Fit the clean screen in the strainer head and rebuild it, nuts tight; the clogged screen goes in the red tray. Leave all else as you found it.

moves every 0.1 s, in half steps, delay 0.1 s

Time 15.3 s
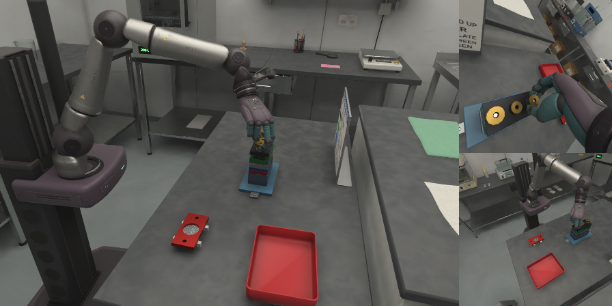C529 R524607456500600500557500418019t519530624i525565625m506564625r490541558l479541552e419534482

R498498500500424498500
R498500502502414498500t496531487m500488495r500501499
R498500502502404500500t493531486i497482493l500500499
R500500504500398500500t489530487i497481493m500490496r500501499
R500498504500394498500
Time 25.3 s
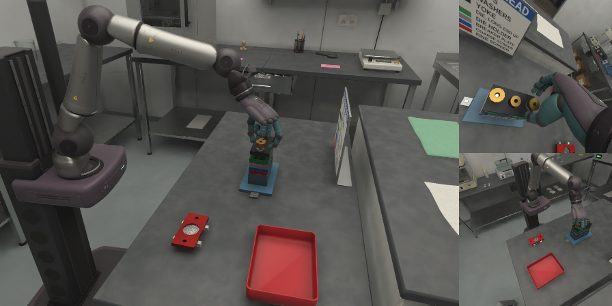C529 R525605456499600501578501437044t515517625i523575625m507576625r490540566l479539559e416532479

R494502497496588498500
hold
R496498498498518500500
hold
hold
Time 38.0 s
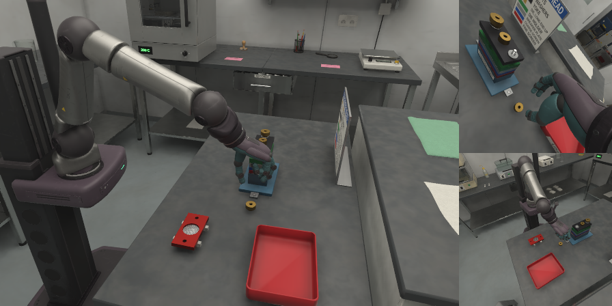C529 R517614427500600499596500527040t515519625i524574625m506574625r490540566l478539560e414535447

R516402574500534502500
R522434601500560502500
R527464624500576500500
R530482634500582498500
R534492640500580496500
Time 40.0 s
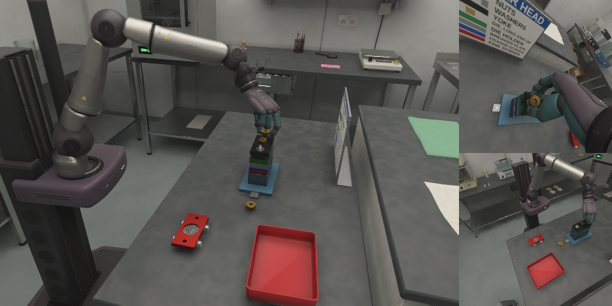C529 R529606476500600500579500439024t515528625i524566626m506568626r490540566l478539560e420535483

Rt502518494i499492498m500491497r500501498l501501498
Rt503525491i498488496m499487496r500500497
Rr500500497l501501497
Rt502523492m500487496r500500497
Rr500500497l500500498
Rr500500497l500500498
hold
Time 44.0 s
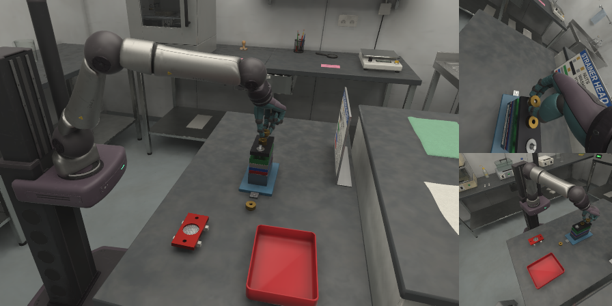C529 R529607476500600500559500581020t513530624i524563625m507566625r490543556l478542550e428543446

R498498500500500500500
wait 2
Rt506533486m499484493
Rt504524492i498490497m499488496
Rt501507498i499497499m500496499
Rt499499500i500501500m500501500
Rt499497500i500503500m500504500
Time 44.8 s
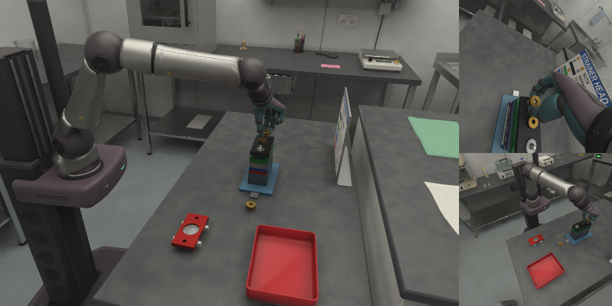C529 R529607476500600501559499581022t513529624i524564625m507567626r490543556l478542550e428543446

Rt500495500i500505500m500505500
Rt501494500i500507500m500506500r500499502l500499501
Rt502496500i500504500m500501500r500498506l500499504
Rt502499500r500499504l501498507
R498498500500510500500t501496500i500504500m500503500r500499507l501499504
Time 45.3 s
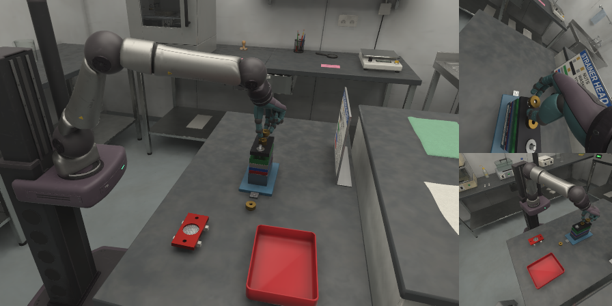C529 R529606476500600500559500581035t514522624i524571625m507572625r490541559l478541553e428543446

R502498500498548500500
R504496502498590500500r500499504l500500502
R504494500498616500500r500500502
R502494500500624498500
R511494491500624498500l500500501
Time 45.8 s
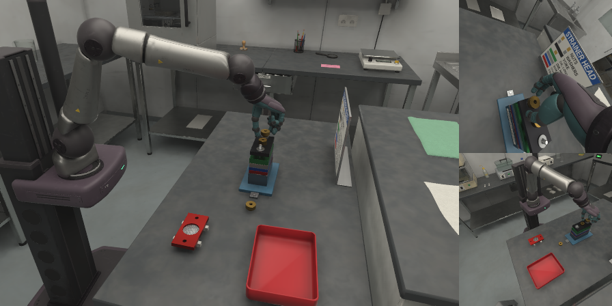C529 R530607476499600499589502545042t515519624i524575625m507576626r490540566l478540558e422537455

R522494480500622496500
R531492471498602496500
R534492465498566496500l501499501
R536494468
R537496476t501508500
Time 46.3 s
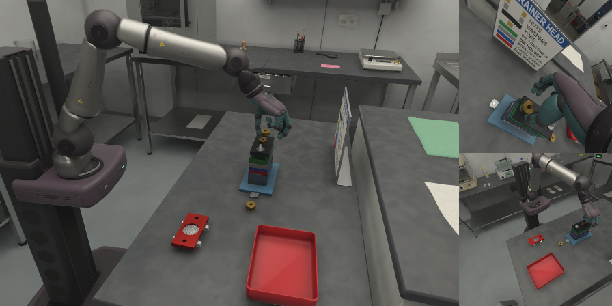C529 R534606472499600500597501478050t514510625i524575625m507576626r490540566l479539559e420534472

R535498496t502512500
R528498519t505513499
R514498536t506511499
R497498548t508507499
R481500546t508500500
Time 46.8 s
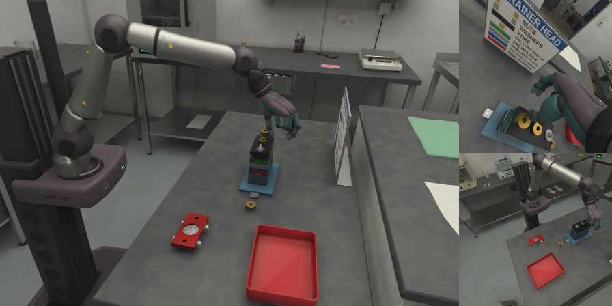C529 R540605473500600500597500475032t512528622i524575625m507576626r490540566l479539559e425537474

R468500537t507494502
R462502516t505490502
R464500494t501488502
R475500473t499491501
R490498461t497493501
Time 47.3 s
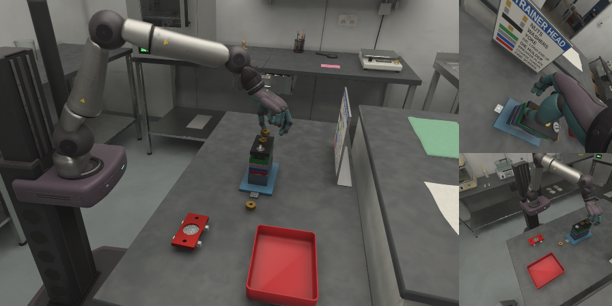C529 R534606477500600500597500475041t522519624i524575625m507576626r490540566l479539559e420534476

R505500454t494495501
R519498456t492499500
R530500465t491505500
R534500483t490512499
R532500505t494519499
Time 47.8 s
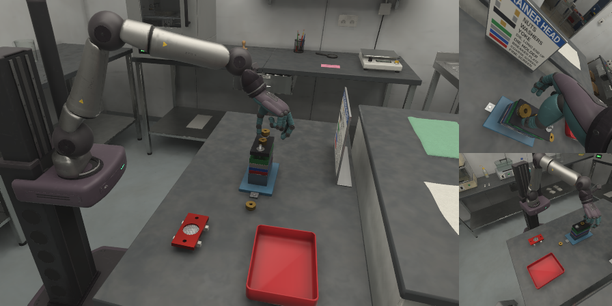C529 R536606471500600500597500475058t514503625i524575625m507576626r490540566l479539559e422535473

R521498528t501519499
R504496543t505515499
R487496547t508509500
R474498541t509502501
R463500526t509494502
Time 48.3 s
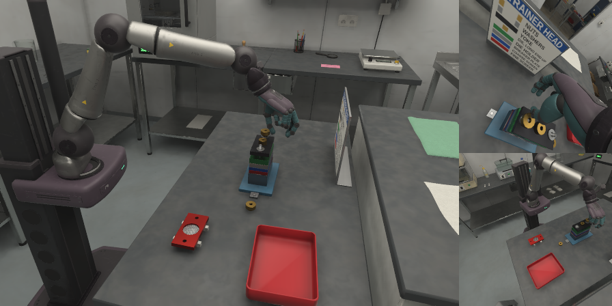C529 R539605476500600500597500475026t512534621i524575625m507576626r490540566l479539559e424536475

R463502506t507487503
R468502483t503483503
R482502464t499482503
R499502454t495485502
R515500453t492490501
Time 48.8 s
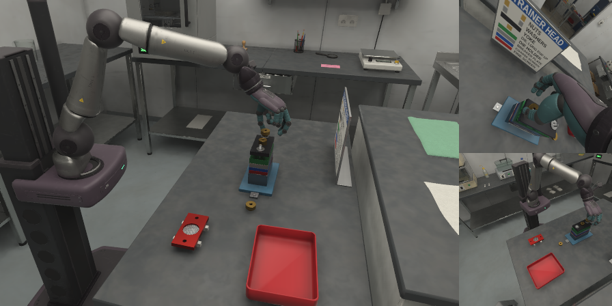C529 R534605476500600500597500475043t525518625i524575625m507576626r490540566l479539559e420534475

R526500461t491497500
R533500477t490506499
R532500497t490515499
R524498521t495520499
R510498539t502519500
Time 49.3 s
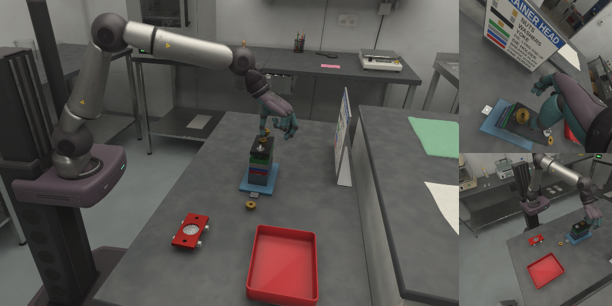C529 R539605471500600500597500475050t506510623i524575625m507576626r490540566l479539559e425536473

R493496546t507515500
R477498546t511509500
R468498537t514501501
R462498520t513492503
R460502494t509484504
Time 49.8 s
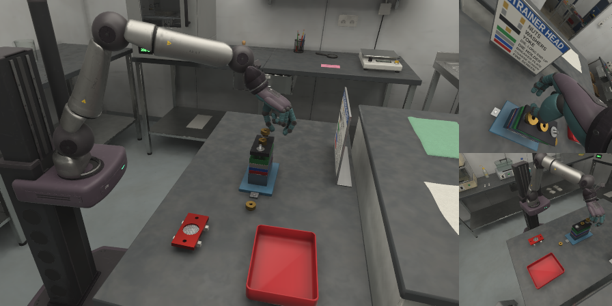C529 R537605477501600500597499476024t514537620i524575625m507576626r490540566l479539559e423535476

R461502472t504480504
R470504465t498481503
R481502472t494486501
Rt494492500
Rt495501500
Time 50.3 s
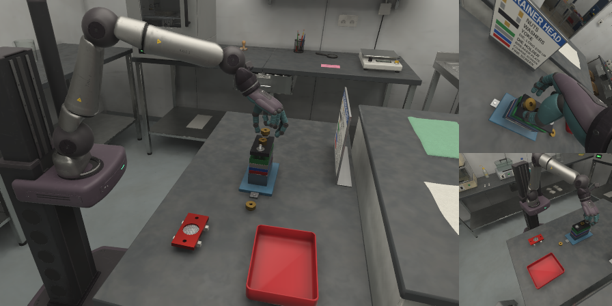C529 R531605474500600500597500475047t519513625i524575625m507576626r490540566l479539559e417533475

Rt497505500
Rt498506500
R500498496
R516496486
R533496475
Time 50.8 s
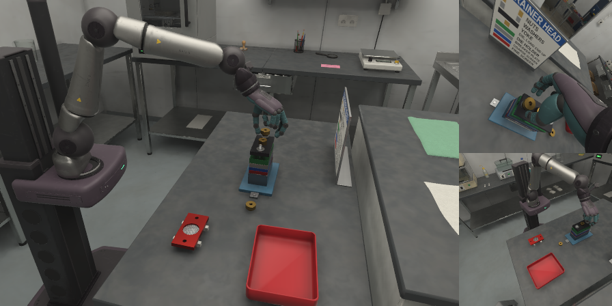C529 R532605473500600500597500475044t515517625i524575625m507576626r490540566l479539559e418533474

R541498474t500502500
R540498482
R534498500t502510499
R527498515t504511499
R515498530t506509499
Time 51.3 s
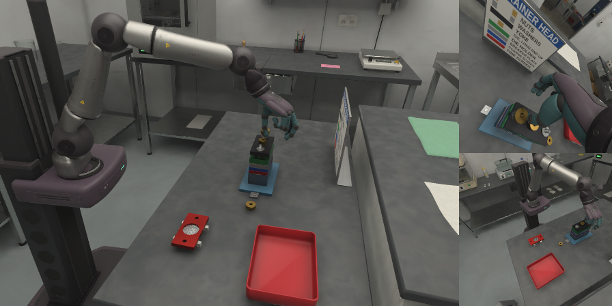C529 R539605470500600500597500475045t510516624i524575625m507576626r490540566l479539559e424536473

R502498538t507506500
R487498543t507501500
R476500540t507496501
R469500529t506492502
R464502514t503488502
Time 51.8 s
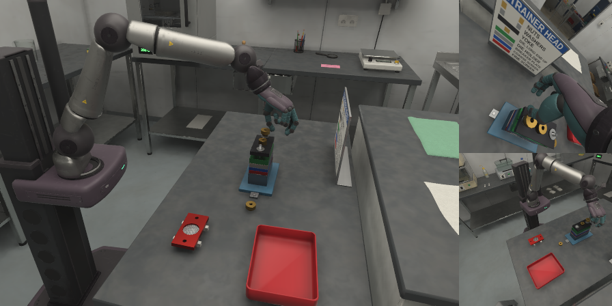C529 R538604478500600500597500476032t519528623i524575625m507576626r490540566l479539559e423536476

R468500495t500487502
R474498481t497491501
R485498468t497495501
R498498460t495498500
R510498459t495501500
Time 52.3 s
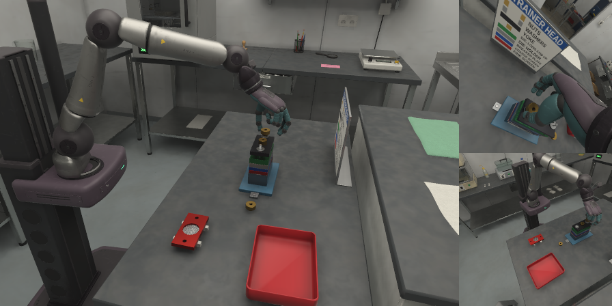C529 R534605476500600500597500475047t520513625i524575625m507576626r490540566l479539559e420534476

R514498459500506500500t493504499
R491496471500530500500t493510499
R461494484500560500500t496514499
R449494507500582500500t499513499
R457494526498594498500t502505500
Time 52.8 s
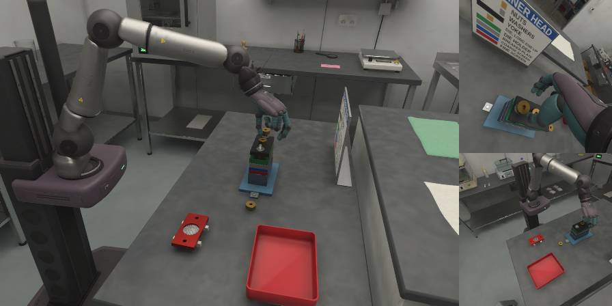C529 R531604470499600500588501452041t512519624i524575625m507576626r490540566l479539559e418534479

R482500534498598498500t502500500
R500504534498594498500t502498501
R505504525498568500500
Rt501499500
hold
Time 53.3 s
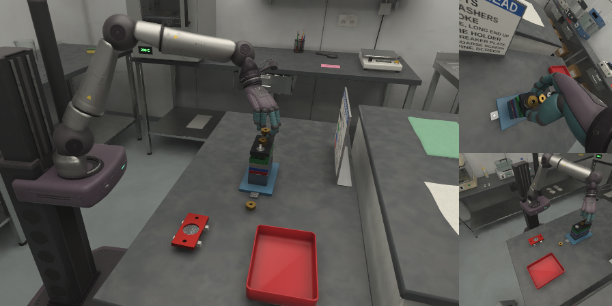C529 R529605476500600500550500413042t515519625i524575625m507576626r490540566l479539559e425539491

R498498500500504500500
hold
hold
R500498498500498500500t500505500i500496500m499494500
R500498498500494500500
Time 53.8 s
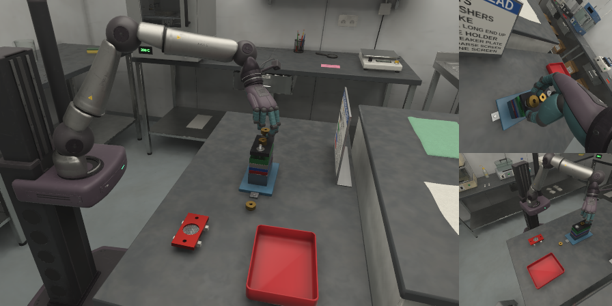C529 R529605476500600500548500412040t515520624i524574625m507574626r490540566l479539559e426540491

Ri500496500m500494499
Rt500504500i500496500m500494499
R496500498500496500500i500496500m500495500
R496500498500488500500t500504500i500496500m500496500
R498500498502454500500t500504500i500496500m500501500
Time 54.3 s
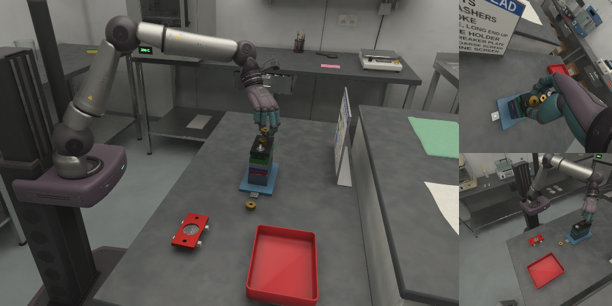C529 R530605476500600499552500414026t515526624i524567625m506566625r490540566l479539559e425539491

R498498498502418500500t500504500i500496500
R498498496502390500500t500499500i500496500
R496498496500378498500t499502500i499499500m500499500
R496496496500378498500t499510498i499497499m500495499r500500498l500500499
R498496498500382496500t500517495i499494498m500493498r500500497l500500497
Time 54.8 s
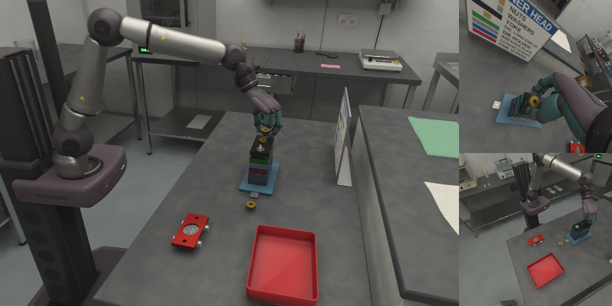C529 R530606476498600500594502467023t516527625i524565625m506566625r490540565l479539559e417533477

R498496498500384496500t500518494i499492497m500493497l501500497
R500494496500384496500t500517495i499491497m500492497r500500497
R500494496502382498500r500500497l501501498
R502494498502378498500l500500498
R502494498504374498500i499492498r500500497l500500498
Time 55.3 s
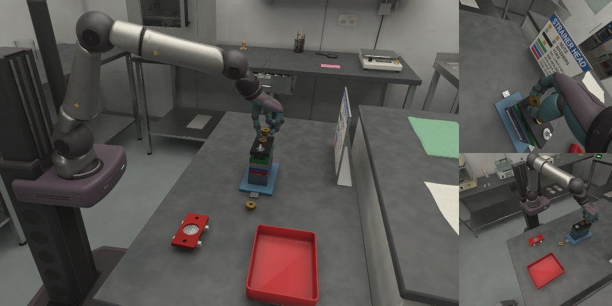C529 R529606476498600498592502538021t516528624i524564625m506565625r490540561l479540555e419534462

R502494498504372498500l500500498
R500490498504392498500t500518495r500501497l500501498
R500486498504430498500
R500484498
Rr500501499l500501499
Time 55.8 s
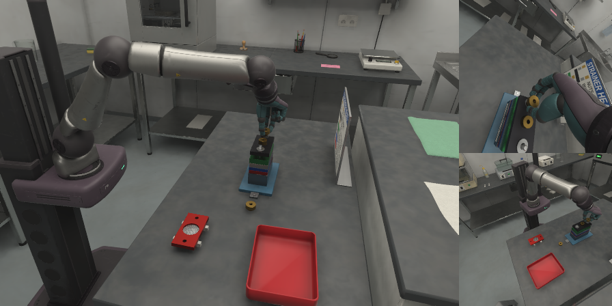C529 R530605476499600499543501590021t517528625i524564625m507565625r490541558l479540552e433546447

hold
hold
Rr499501499l500501499
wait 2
R500494500
R500498500t499513496i499494498m500495498
Rt499505499i499498500m500498500
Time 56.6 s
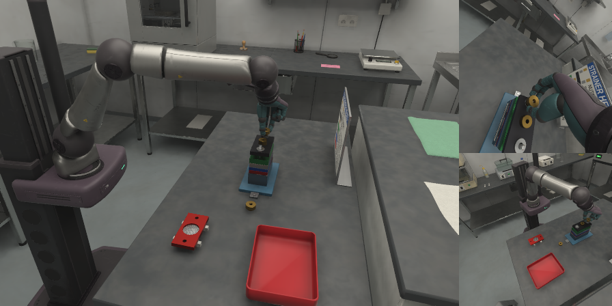C529 R530605476500600500542501591021t517528625i524564625m507565625r490542556l478542551e434547447

Rt500499500i500501500m500501500
Rt500497500i500503500m500503500
Rt500496500i500505500m500505500
Rt499496499i500505500r500500503l501498503
Rt498497500r500499504l500499503
Rt499499500i499501500m500501500r500498507l500499504
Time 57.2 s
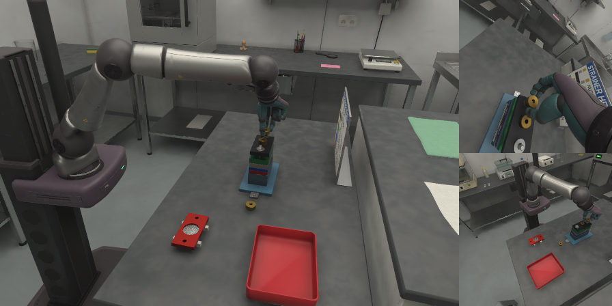C529 R530605476500600500542500591032t517523624i525570626m507570625r490542558l478541553e434547447

R496500500500506500500t499498500i499502500m500503500l500499502
R496498500500536500500r500499505l501498504
R496498500500570500500r500500502
R496498500500598500500r500500502l501499503
R496498500500610498500
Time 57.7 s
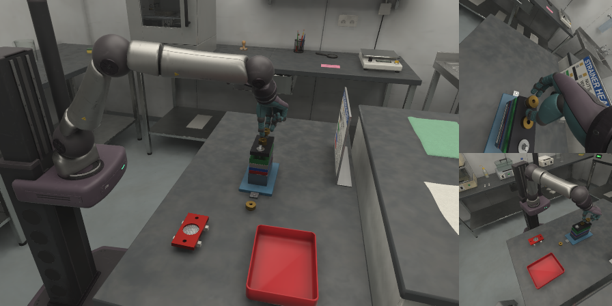C529 R530605476499600500555501583037t515521624i524572626m507573625r490540565l479539558e430543448

R498498498500616498500
R498496498498616498500
R498496498498616498500
R498496500498612498500
R498496500498614496500
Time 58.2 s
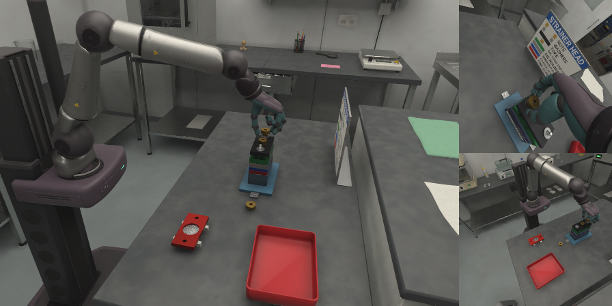C529 R530605476499600500599501511037t515521624i524573626m507573625r490540566l479539559e417533469

R498494500498610496500
R498494500498584496500
R498494498
R498494496498520500500
hold
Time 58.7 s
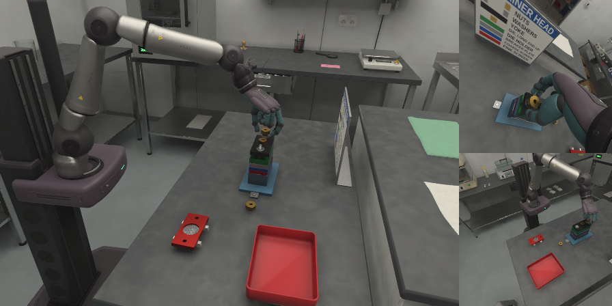C529 R530605476501600501589500455037t515521624i524573626m507573625r490540566l479539559e417533480

hold
R498500500
Rt500505500i500494500m500495500
R498502500500496500500
R498502500500494500500t500505500i500494500m500495500
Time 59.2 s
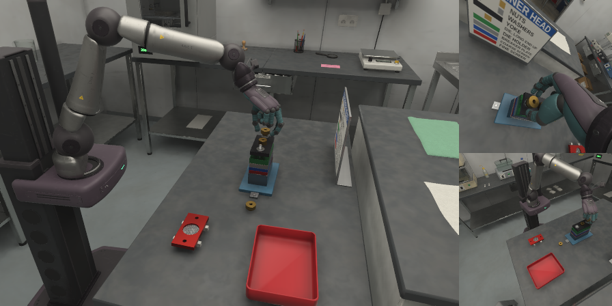C529 R530605476500600500588500452032t515523624i524569626m507570625r490540566l479539559e417533481

Rt500504500i500494500m500495500
R496498498500496500500t500504500i500494500m500495500
R496498498500496500500t500499500i500496500m500498500
R496498498500478500500t500506499i499497499m500498499r500500499
R496500500500446500500t500513497i499494498m499495498r500500497l500501498
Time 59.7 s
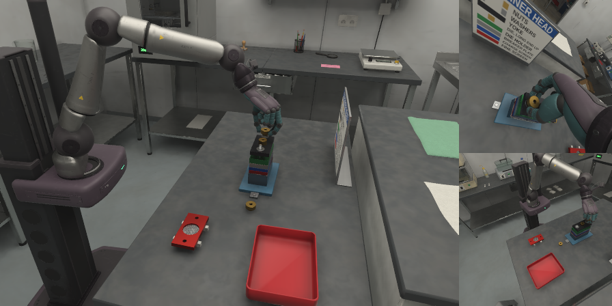C529 R530605476500600500590500456024t516526625i524564626m507566626r490540566l479539559e417533480

R496500498500416500500t501518495i499491497m499492497l501500497
R498498498500398500500t501516495i499491497r500500497l501501497
R500498496500390498500t501517495i498489497m500491497r500500497l501501498
R500498498502384498500r500500497l500500498
R500498498502376498500r500500497l500500498
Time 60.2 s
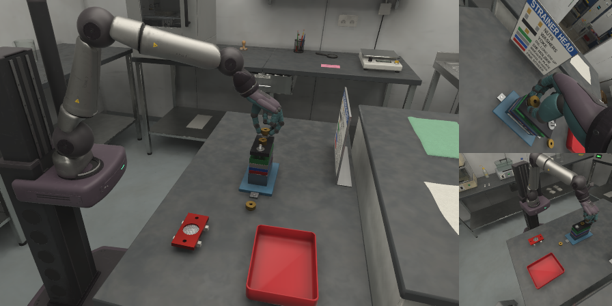C529 R529605476499600499600501507021t515528624i524563626m506565625r490540562l479540556e417532469

R500496498502370498500e566554388
R500496498504366498500t502517495r500501497l500501498
R500494496504390498500
R498490496504430498500
R498488498i499491497r500501498l500501499
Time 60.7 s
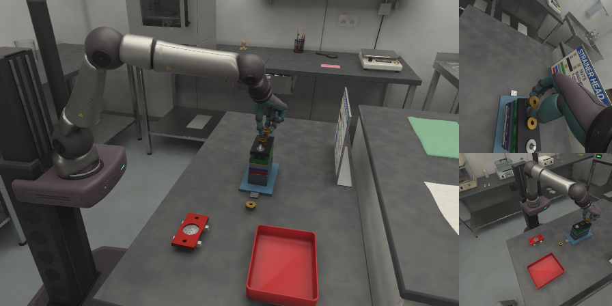C529 R530605476500600499559501580021t516527624i523562626m506564625r490541558l479540552e429542449

hold
hold
Rm500493497r500502499l500501499
hold
hold
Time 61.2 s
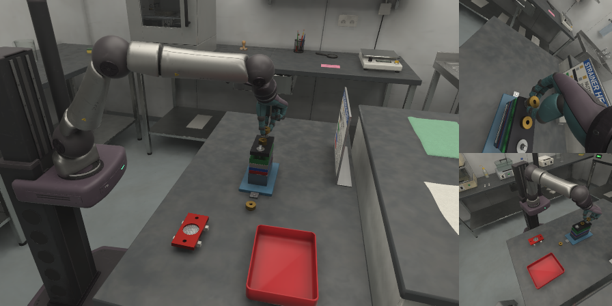C529 R530604476500600500547500588021t516527624i524562626m506564625r490543556l478542551e432545447

R500478502
R501464506500504500500
R505466529500522500500
R510488553500546500500
R517510586500570500500
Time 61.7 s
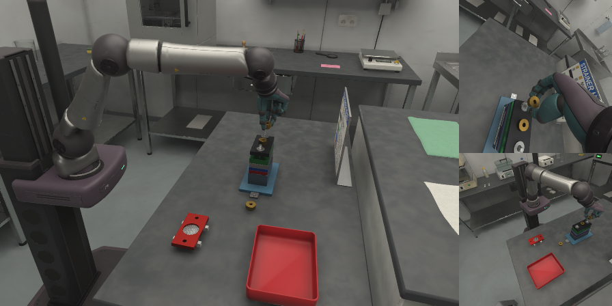C529 R531600478500600500553500585021t515527624i524562626m506564625r490543556l478542551e431544448

R523526605500590500500
R525540609500600500500
R524554601500600498500
R517578582500574496500
R514602562
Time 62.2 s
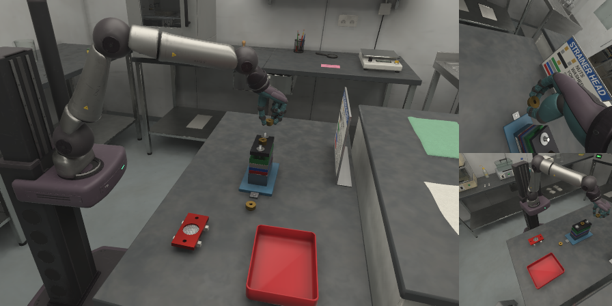C529 R535608498498600500592502538021t515527624i524562626m506564625r490543556l478542551e427538466

R506620535
R502628516
R498614504
R496592502
R498564500
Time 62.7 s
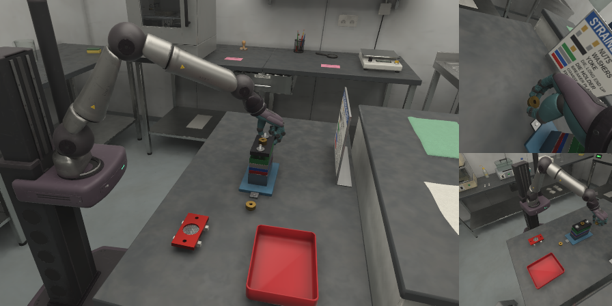C529 R537631504500600500596500527021t515527624i524562626m507564625r490543556l478542551e433541474

R498544500t501514496i499493498m500495498
R498526498t500505499i499498499m500498499
Rt500499500i500501500m500501500
Rt500497500i500503500m500503500
Rt500495500i500505500m500505500
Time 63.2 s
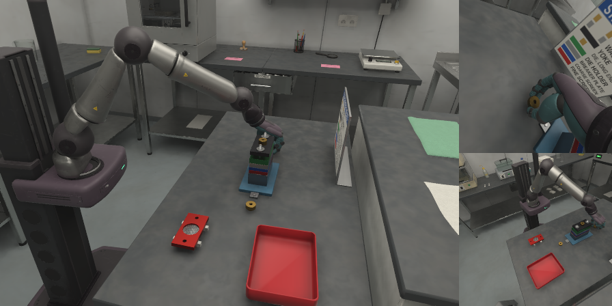C529 R537639505500600500596500527024t515526624i524564626m507566625r490543556l478542551e436544475

Rt500495500i500508500m500506500r500498504l501498503
Rt500498500i500506500m500503500r500499504l501497505
Ri500502500r500498507l500499503
Rt500501500l500499505
Rr500500503
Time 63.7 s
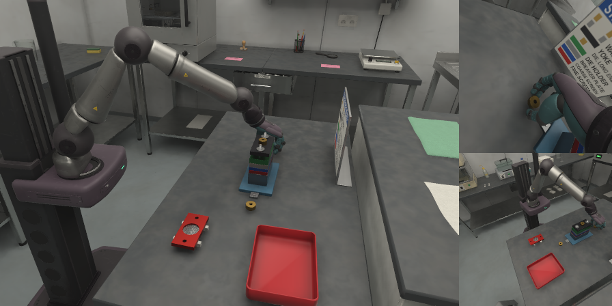C529 R537639505500600500596500527034t515522624i524571626m507571625r490541563l478540556e436544475

Rr500500502l501499504
Rr500500502
hold
Rr500500501
hold
R498486500t500489500i500512500m500512500
R498468500t500483500i500517500m500517500
R498438500
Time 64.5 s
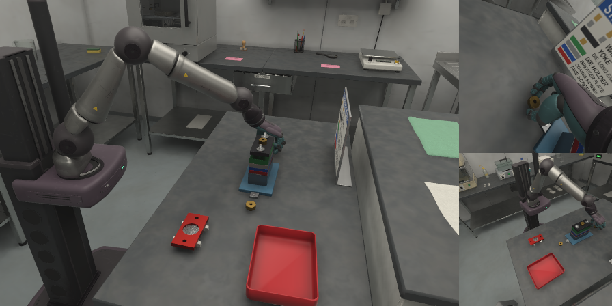C529 R537639505500600500596500527039t515520624i524573626m507574625r490541565l479539559e436544475

R498408498
R496384498
R498366498
R495362491
R492362477500502500500
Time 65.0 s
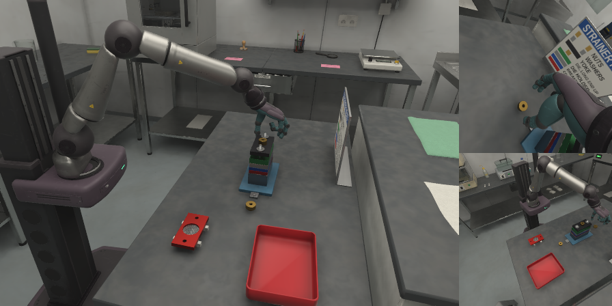C529 R537621505500600500596500527067t515505624i524587626m507588625r490541565l479539559e430540474

R485380450500514500500
R477408417500532500500
R470442388500548500500
R465470372500554500500
R464486367500554500500
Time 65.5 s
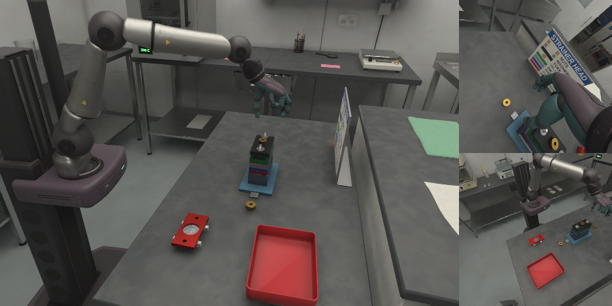C529 R534599494500600500599500514068t515505624i524587626m507588625r490541565l479539559e420534473

R463496369500550502500
R468498386500544500500
R475498409500534500500
R484498440498522500500
R489498467
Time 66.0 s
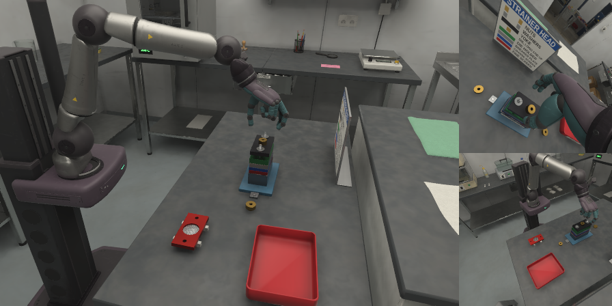C529 R528597468500600501598500478068t515505624i524587626m507588625r490541565l479539559e412531472

hold
R496498498500502500500
hold
hold
hold
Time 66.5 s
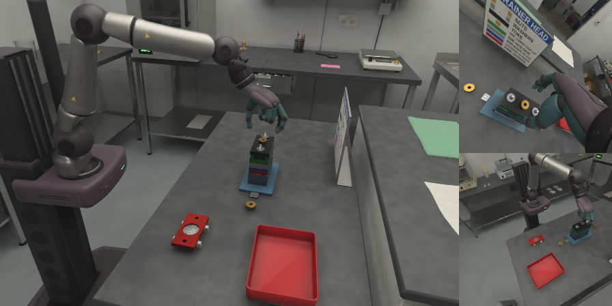C529 R527597466500600500597500475068t515505624i524587626m507588625r490541565l479539559e412531472

Rt500499500i499503500m500501500r500499501
Rt500493501i498509501m499506501r500497512l500499504
Rt500487500i498514500m498512501r498512541l500501526
Rt500485498i498513498m498515500r496545553l497524546
Ri499508498m498512499r497561540l492559538
Rr499548514l491562514
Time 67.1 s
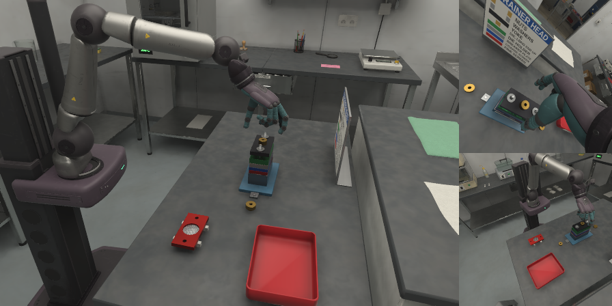C529 R527597466500600500597500475093t515493624i522602625m505600626r488552608l479541589e412531472

Rr501526500l496539496
Rr501512498l500514494
Rl501504498
R498502498502500500500t500515502i499491501m500491500r500491499l501494503
R498508496508498499500t500517502i499488501m500488500l500490505
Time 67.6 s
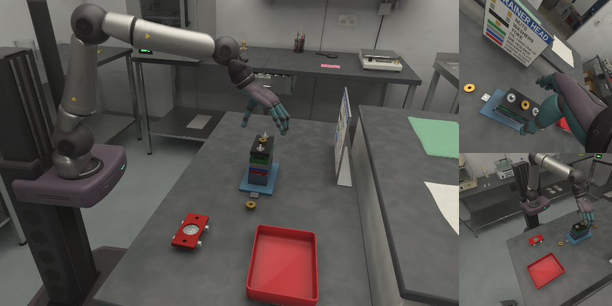C529 R527597466500600500597500475096t515488623i522606624m504606625r488606622l472602604e412531472

R496518496517498496500t500514501i500487500m500488500r500489500
R497530494525498493500t500504500i500495500m500490500l500493503
R497540494531498491500t500502500i500495500m500495500r500495500
R497554492533498491500t500502500i500499500m501500500r500495500
R497562494529498493500t501514500i500493500m500499500
